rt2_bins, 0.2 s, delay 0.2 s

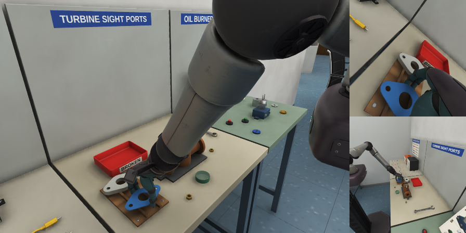R 502 229 42, 0 0 -100, 100 -8 0, 66, tips 15 7 125, 24 87 125, 6 88 125, -10 43 56, -22 42 51. Base. Camera 121 543 505, 58 -71 -40, -78 -63 -1

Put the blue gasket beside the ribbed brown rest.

0 129 128 125 128 128 128 118 128 120 129 129 132 128 128 132 128 128 128 128 128 128 128 128 128 128
